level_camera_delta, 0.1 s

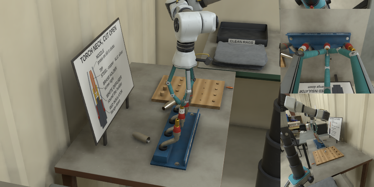R 135 676 1167, -2 100 -1, -72 -2 -70, 5, tips 0 -8 199, 8 4 199, -8 4 199. Base. Camera 869, -1 48 88, 100 2 0

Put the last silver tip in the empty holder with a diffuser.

R500504500500500500495t500509496i487494495m514492494 B500500500
